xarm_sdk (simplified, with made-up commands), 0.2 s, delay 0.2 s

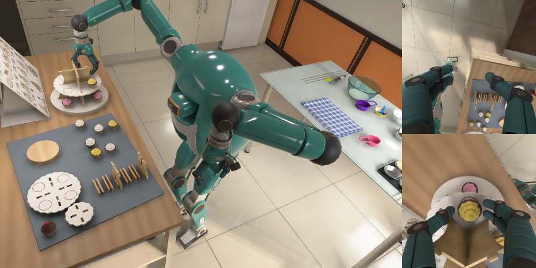R 338 -552 127, 0 -1 -100, -69 72 -1, 51, tips 0 -35 145, 12 33 146, -12 34 146. L 298 380 288, 1 1 -100, 100 1 1, 60, tips 0 39 145, 12 -38 146, -12 -37 146. Base. Camera 721 754 981, -50 -53 -69, -80 58 13
right.set_servo_cartesian([338.0, -552.0, 126.8, -179.6, -0.1, -136.3])
right.set_gripper_position(345)
right.move_thumb(0.0, -34.8, 145.1)
right.move_index(11.5, 33.3, 146.2)
right.move_middle(-11.5, 33.6, 146.5)
left.set_servo_cartesian([298.0, 380.3, 287.6, 179.7, -0.4, 90.4])
left.set_gripper_position(401)
left.move_thumb(0.0, 38.9, 145.4)
left.move_index(11.5, -38.0, 146.4)
left.move_middle(-11.5, -37.4, 146.4)
base.move(0.0, 0.0, 0.0)

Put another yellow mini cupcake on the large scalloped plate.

right.set_servo_cartesian([338.2, -541.6, 196.7, -179.6, -0.1, -136.3])
right.set_gripper_position(367)
right.move_thumb(0.0, -36.9, 145.1)
right.move_index(11.5, 36.3, 146.2)
right.move_middle(-11.5, 35.7, 146.5)
left.set_gripper_position(405)
left.move_thumb(0.0, 38.6, 145.6)
left.move_index(11.5, -38.5, 146.6)
left.move_middle(-11.5, -37.7, 146.4)
base.move(0.1, -0.1, 0.0)
